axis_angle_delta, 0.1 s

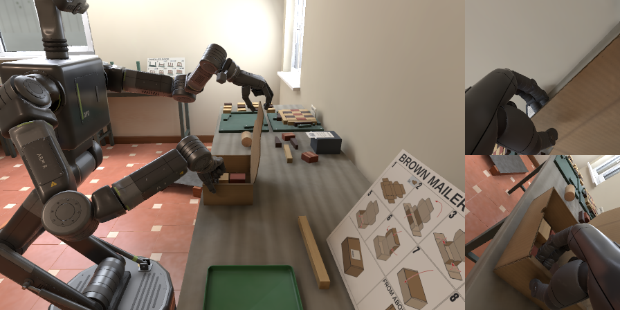R 478 -113 849, 26 17 -95, -2 99 17, 19, tips 15 31 123, 23 65 125, 6 65 124, -10 40 65, -22 39 58. L 633 60 1065, 24 25 -94, -97 3 -24, 28, tips 15 -25 124, 24 -68 126, 6 -69 125, -10 -40 66, -21 -39 60. Base. Camera 556 -932 1304, -2 92 -39, 100 1 -2

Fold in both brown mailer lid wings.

right position: 0.0 0.1 0.1; gripper: 2.8; thumb: -0.1 -0.6 0.1; index: 0.0 0.3 0.1; middle: 0.0 0.3 0.1; ring: 0.0 0.0 0.1; little: 0.0 0.0 0.1
left position: 0.0 0.1 0.1; gripper: 2.8; thumb: 0.0 0.0 -0.1; index: 0.1 0.0 0.0; middle: 0.0 0.0 0.0; ring: 0.0 0.0 0.0; little: 0.0 0.0 0.0
base: 0.0 0.0 0.0
